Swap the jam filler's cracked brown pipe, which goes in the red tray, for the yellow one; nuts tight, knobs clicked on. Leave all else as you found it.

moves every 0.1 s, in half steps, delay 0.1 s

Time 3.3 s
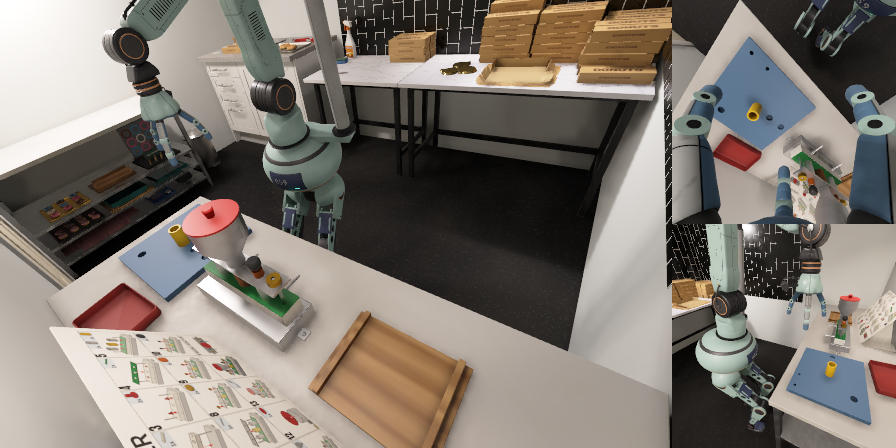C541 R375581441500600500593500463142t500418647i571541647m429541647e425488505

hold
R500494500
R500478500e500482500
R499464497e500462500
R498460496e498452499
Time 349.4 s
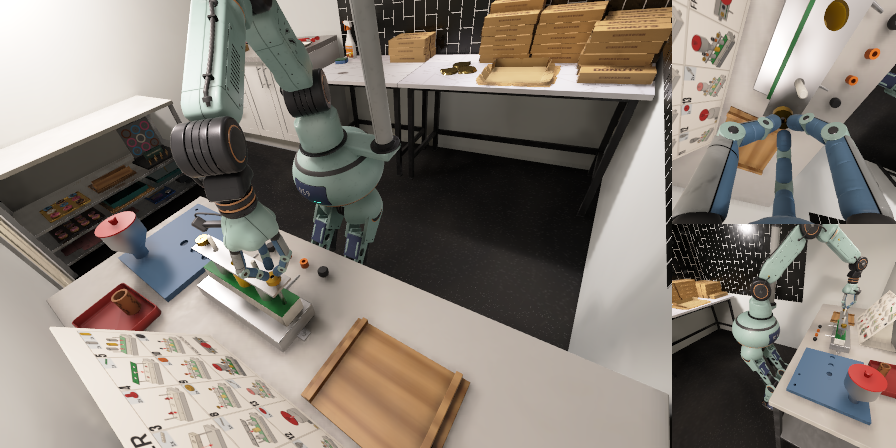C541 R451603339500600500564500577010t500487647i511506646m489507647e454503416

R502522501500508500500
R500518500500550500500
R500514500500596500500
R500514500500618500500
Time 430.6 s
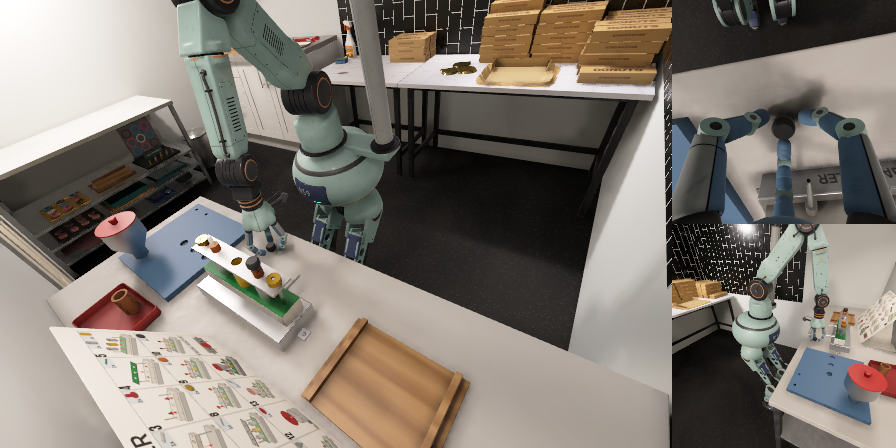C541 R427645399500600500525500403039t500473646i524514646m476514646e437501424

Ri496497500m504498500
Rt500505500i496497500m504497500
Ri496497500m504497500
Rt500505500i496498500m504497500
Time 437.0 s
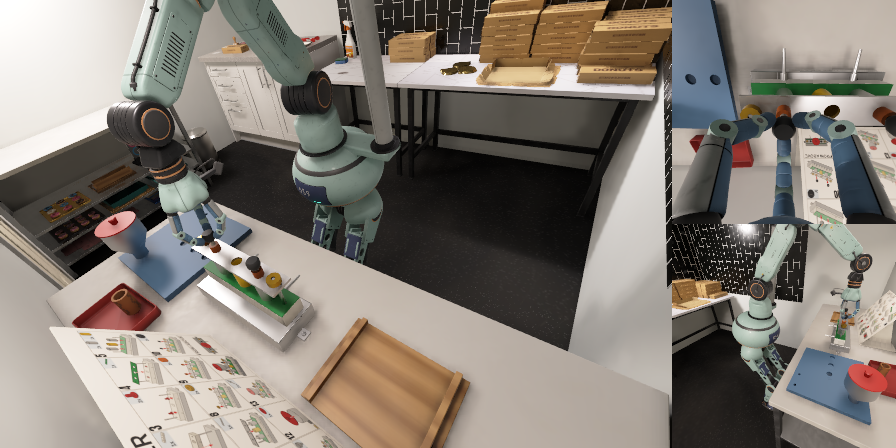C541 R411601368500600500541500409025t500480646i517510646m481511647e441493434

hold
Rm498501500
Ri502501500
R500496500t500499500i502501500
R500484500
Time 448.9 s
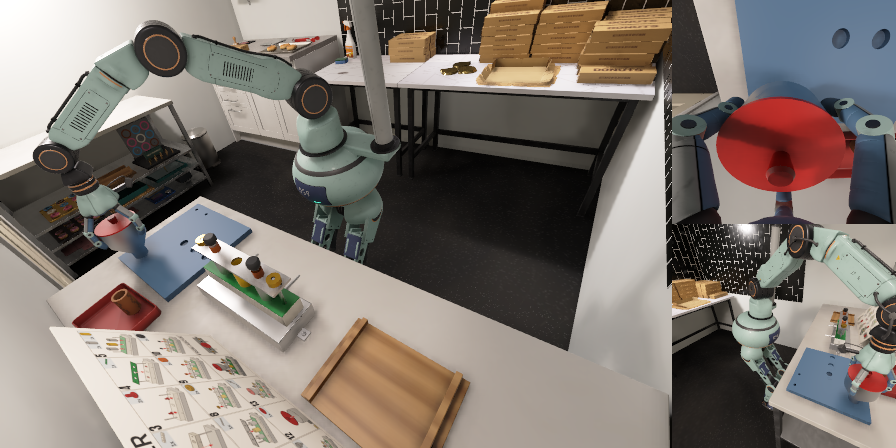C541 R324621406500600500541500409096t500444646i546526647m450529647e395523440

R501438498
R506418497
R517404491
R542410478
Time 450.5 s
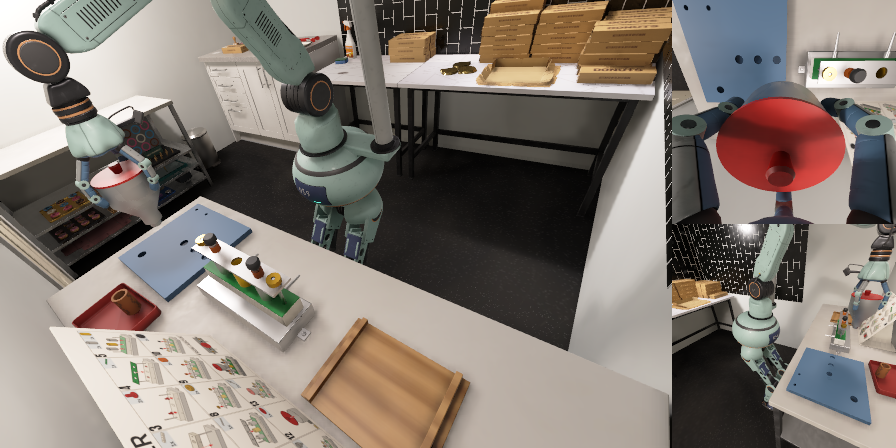C541 R376573381499600500540500409096t500444646i546526647m450529647e434491443

R594476453
R597482452i463481489
R599486453
R597490452
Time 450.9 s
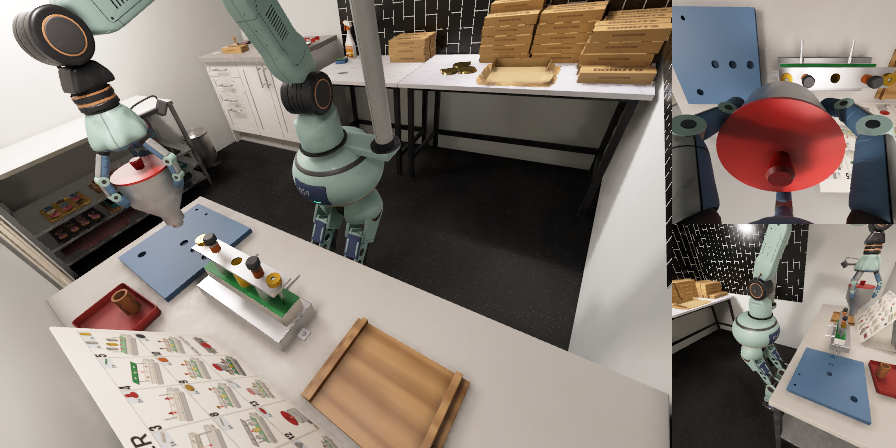C541 R400567370500600500540500409096t500444646i546527647m450529647e442488443

R598494450
R597506452500498500500
R587522458
R557552473
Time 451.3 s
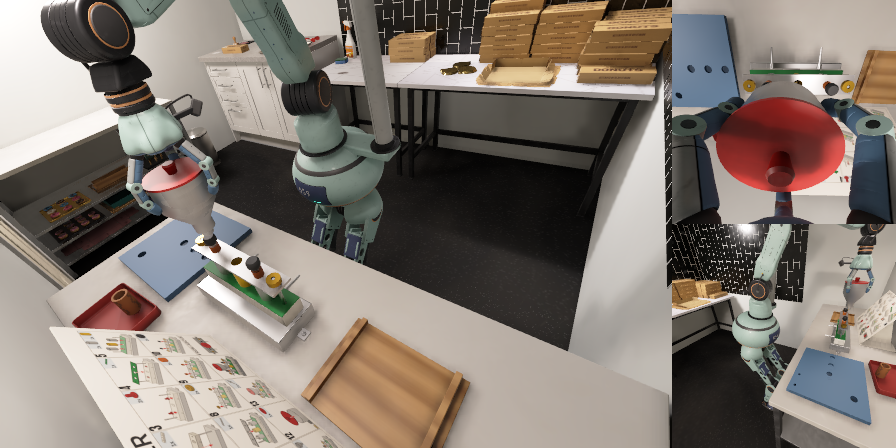C541 R421568359499600500541501409096t500444646i546527647m449529647e447488440

R526574487499500497500
R506566497
R500542500
R501518503
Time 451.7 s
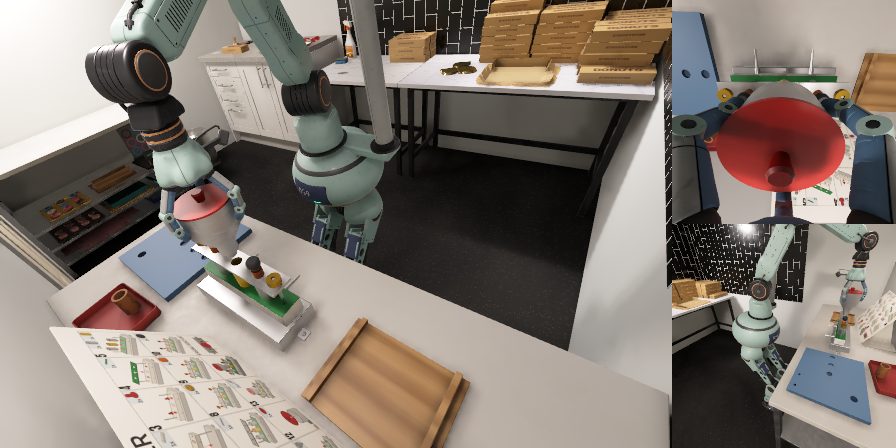C541 R426582356500600500541500409096t500444646i546527647m449529647e448491435

R501504503
hold
hold
Ri464480490
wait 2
R500504500
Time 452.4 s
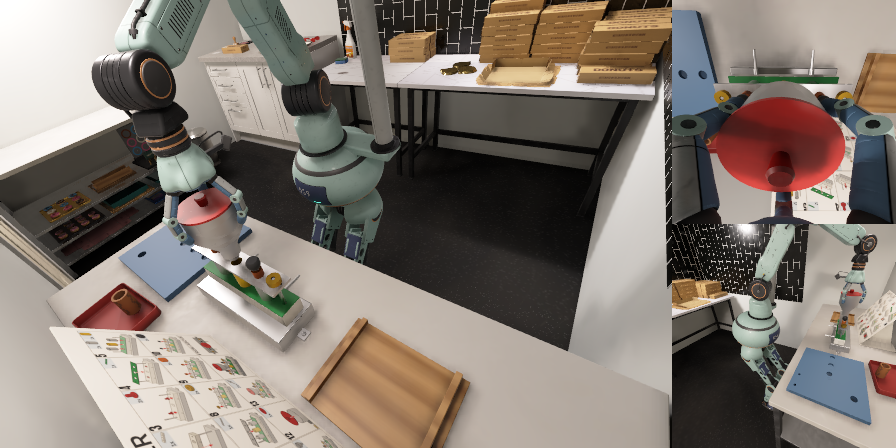C541 R426583357500600500541500409096t500444646i546527647m449529647e448491435

R500510500
R499512502
R499512502
R502512501
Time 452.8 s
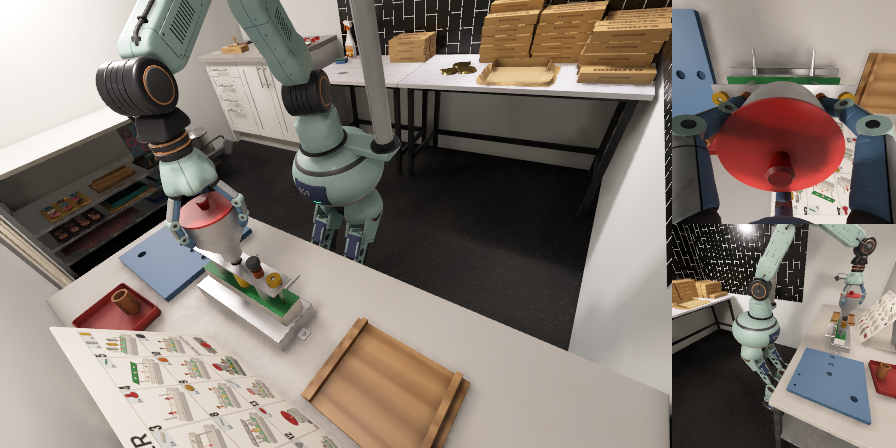C541 R426586357500600500541500409096t500444646i546527647m449529647e447491434

R502510501
hold
hold
hold
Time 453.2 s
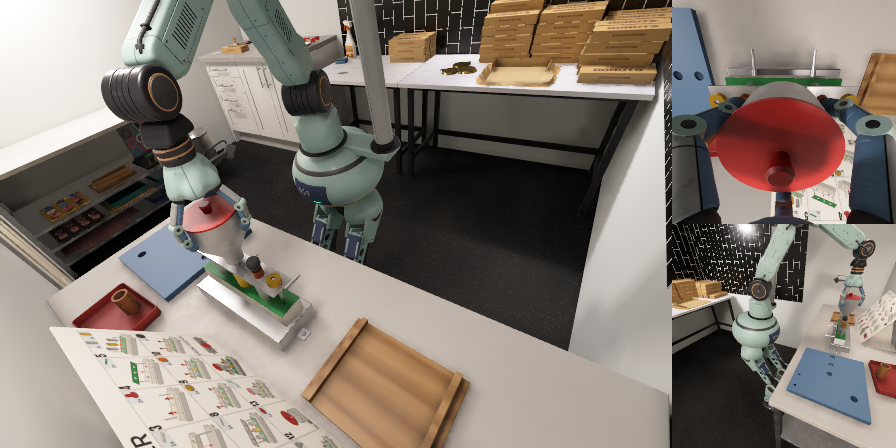C541 R426588357500600500541500409096t500444646i546527647m449529647e447492433

hold
R500498500
R500502500
R500510500
R500516500
R500518500
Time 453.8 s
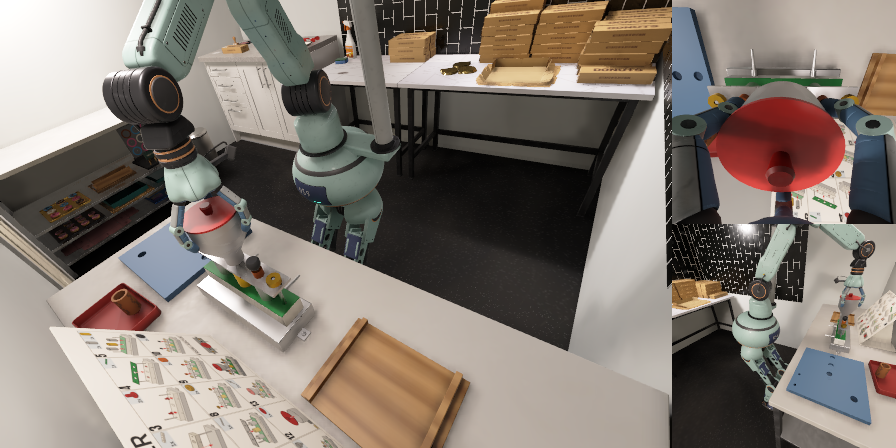C541 R426589357500600500541500409096t500444646i546527647m449529647e447492433

R501514503
R501512503
hold
hold
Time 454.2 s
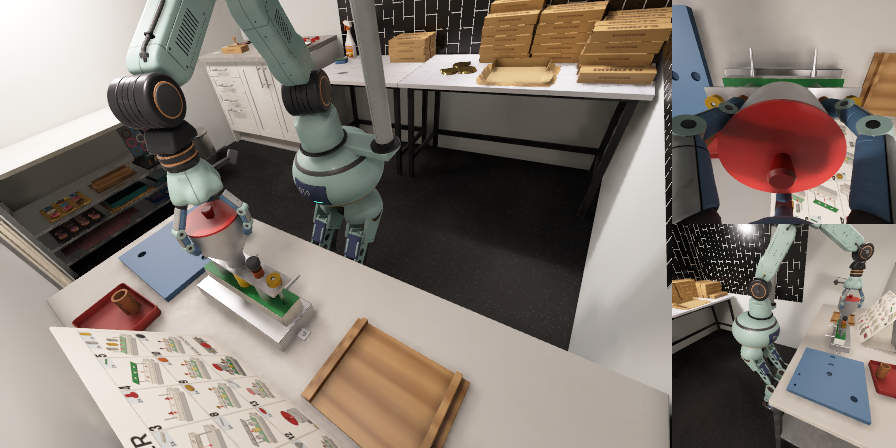C541 R426590357500600500541500409096t500444646i546527646m449529646e447492432

R499504502
R499500502t500521498i472484494m529483496
R502500501t500507500i490494499m510494500
Rt500499500i501501500m499500500
Rt500497500i503502500m498502500
Rt500495500i504502500m496502500
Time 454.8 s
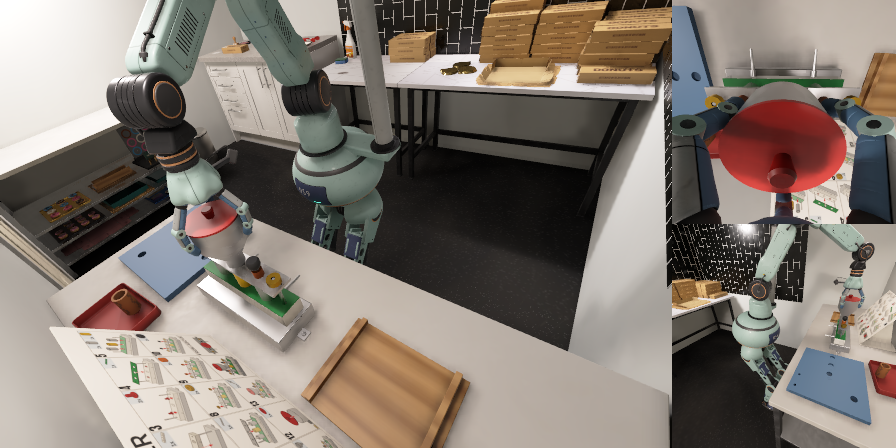C541 R426590357500600500541500409098t500443646i547528646m448529646e447492433

Rt500485500i515508500m488507500
Rt500488500i513507500
Rt500493500i509504500m495503500
Rm501500500
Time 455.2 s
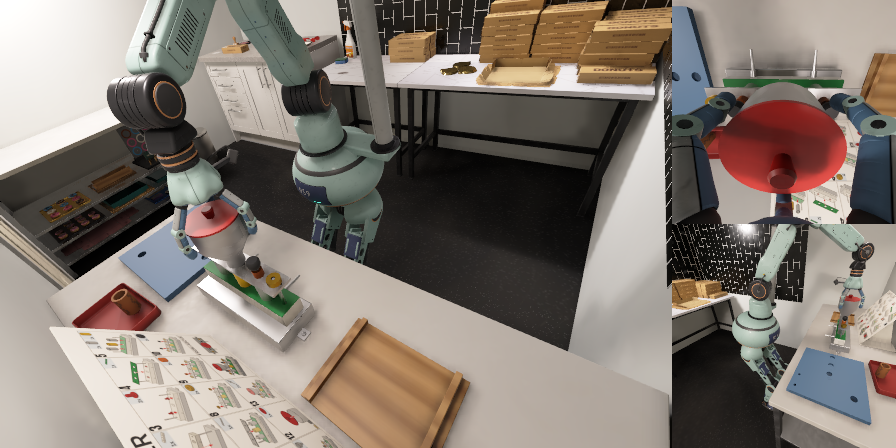C541 R427590357500600500541500409123t500430647i558534647m438535647e447492433

Rt500501500m503499500
hold
hold
R498498499
R498488499
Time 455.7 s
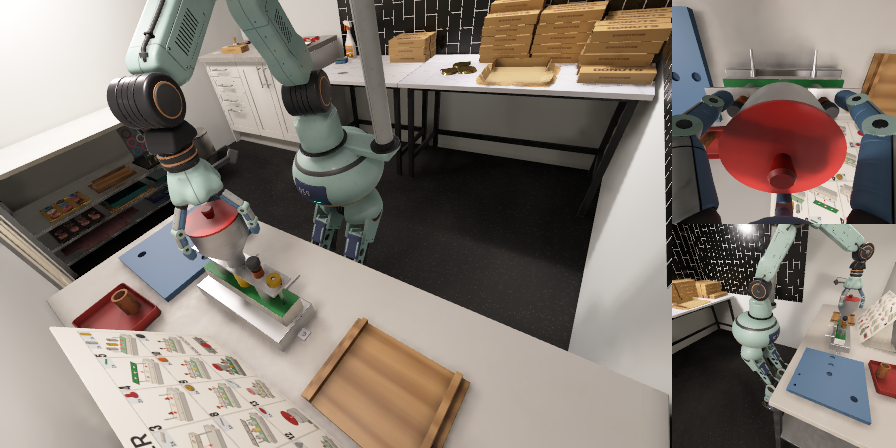C541 R427590357500600500541500409124t500430647i561535647m439535647e447492433

R500472500
R500450500
R502434501
R505422507
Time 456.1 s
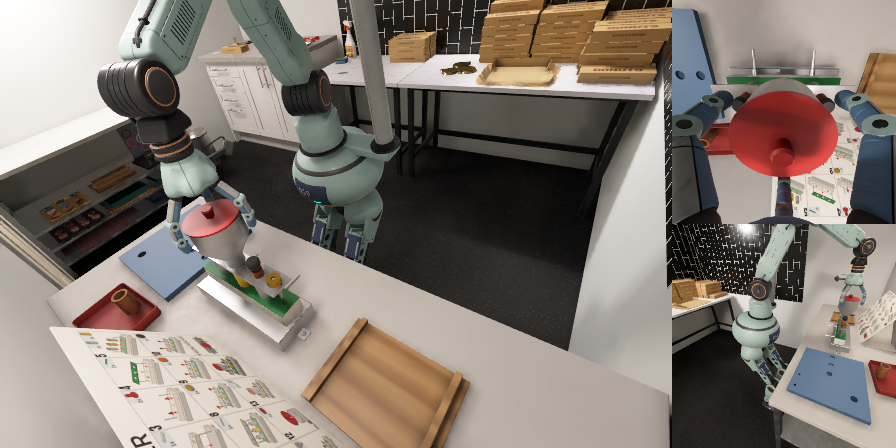C541 R426584357500600500541500409124t500430647i561535647m439535647e448491435

R512418516
R527434537
R543458557
R548476565
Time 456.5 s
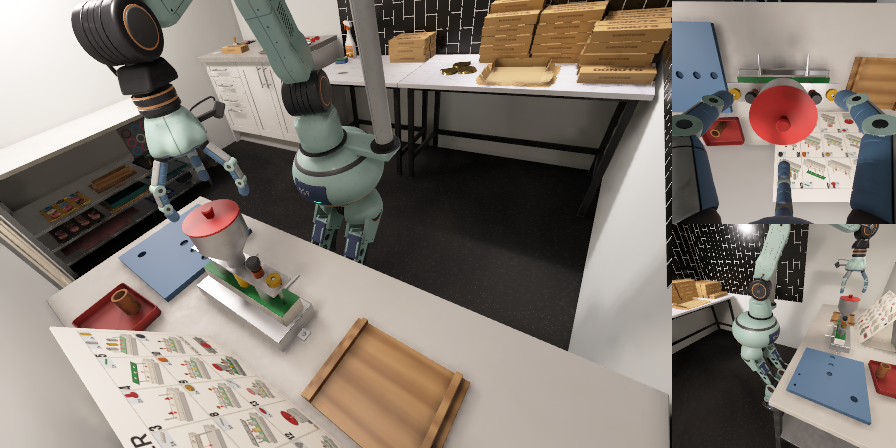C541 R429568361500600500541500409124t500430647i561535647m439535647e450487443

R541488558
R531494543
R519496527
R509498512
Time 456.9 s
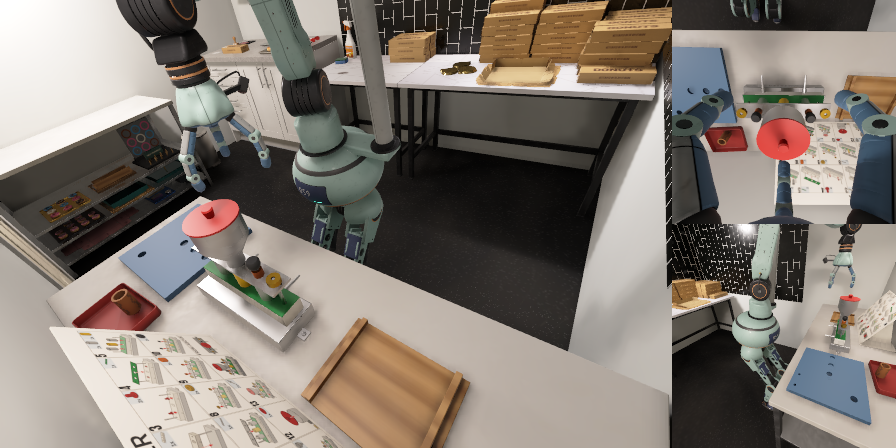C541 R438564373500600500541500409124t500430647i561535647m439535647e455482456

hold
hold
hold
hold
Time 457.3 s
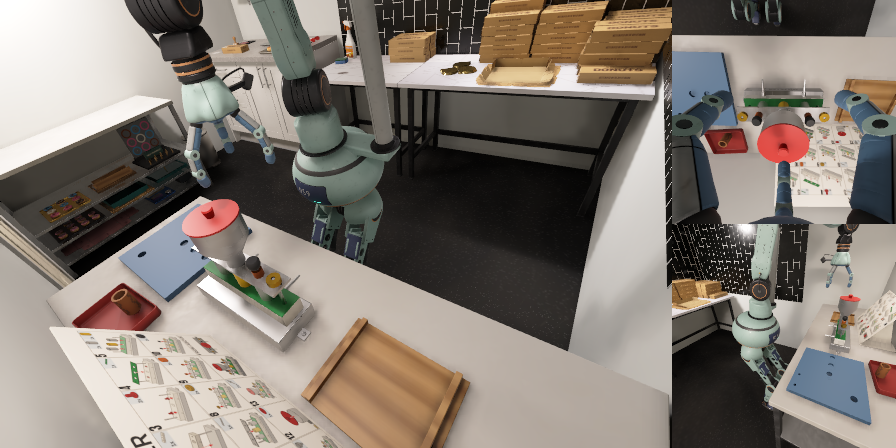C541 R439564375500600500541500409124t500430647i561535647m439535647e455481457

hold
hold
hold
hold
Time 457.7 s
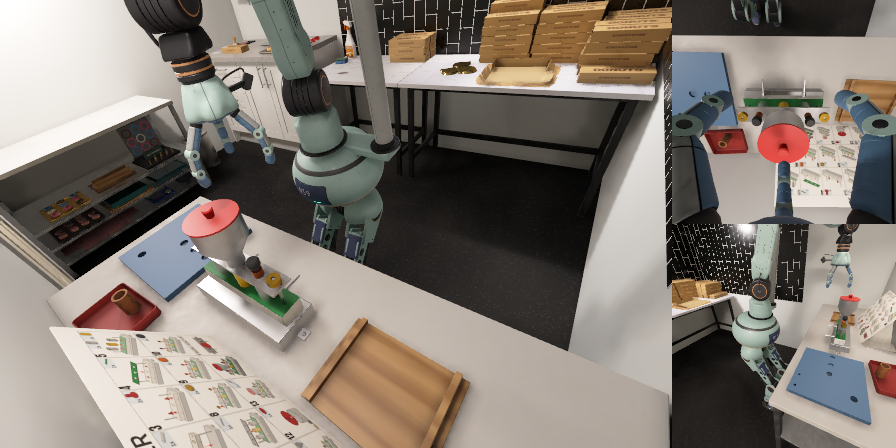C541 R439564375500600500541500409124t500430647i561535647m439535647e455481457

hold
hold
hold
hold
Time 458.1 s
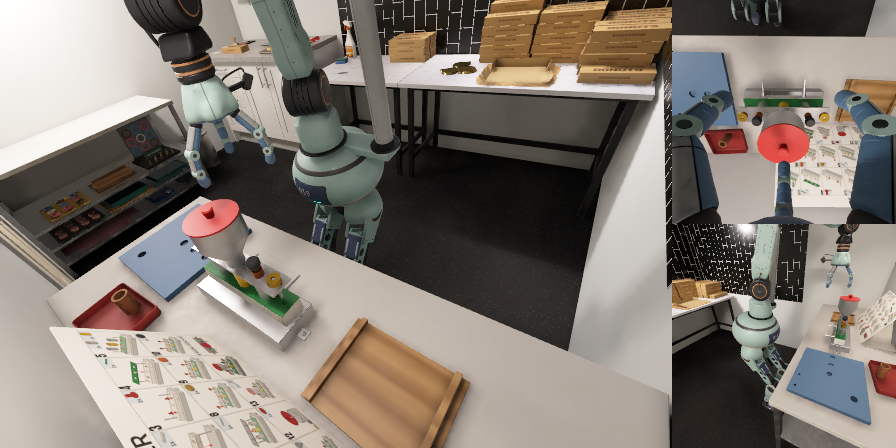C541 R439564375500600500541500409124t500430647i561535647m439535647e455481457

done
